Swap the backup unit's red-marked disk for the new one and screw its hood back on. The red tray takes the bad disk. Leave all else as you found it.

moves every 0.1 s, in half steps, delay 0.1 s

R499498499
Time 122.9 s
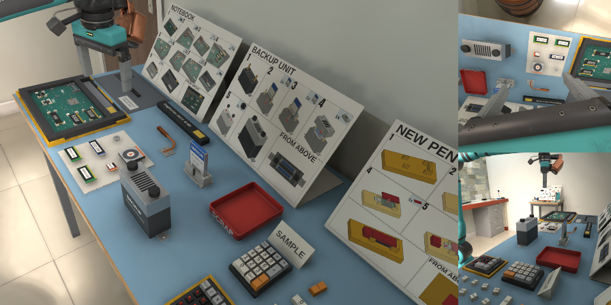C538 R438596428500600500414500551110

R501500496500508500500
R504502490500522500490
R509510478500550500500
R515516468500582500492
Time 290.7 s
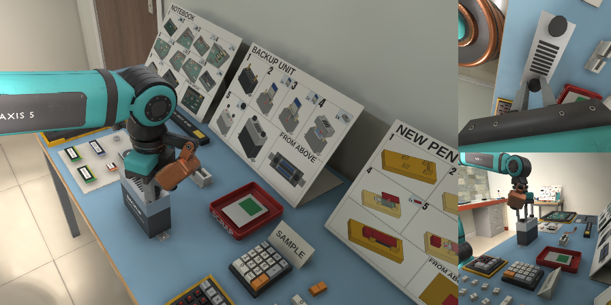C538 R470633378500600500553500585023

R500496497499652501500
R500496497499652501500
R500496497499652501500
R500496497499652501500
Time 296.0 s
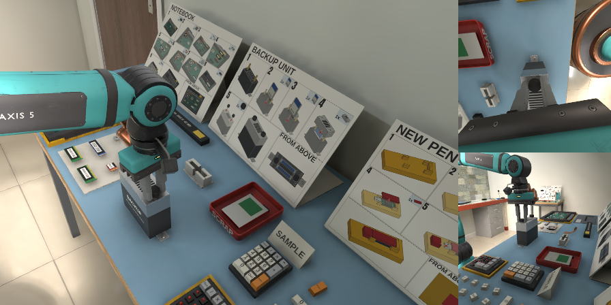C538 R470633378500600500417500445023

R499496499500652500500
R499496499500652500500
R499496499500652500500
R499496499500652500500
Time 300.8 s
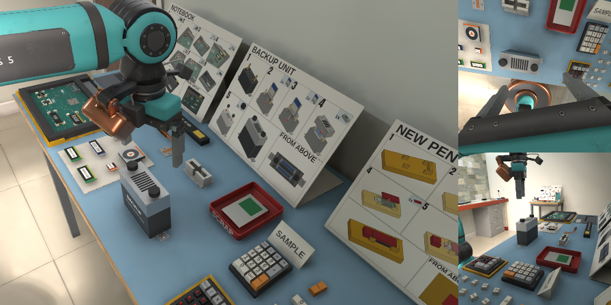C538 R471605378500600500587500451110

done
